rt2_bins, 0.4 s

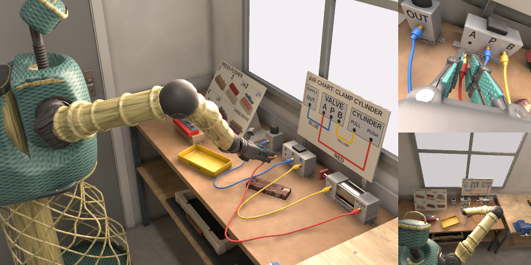R 870 -231 72, 82 18 -55, 21 -98 0, 15. Camera 212 -1718 1109, 21 84 -49, 96 -27 -5

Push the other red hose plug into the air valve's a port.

0 129 129 128 127 127 127 255
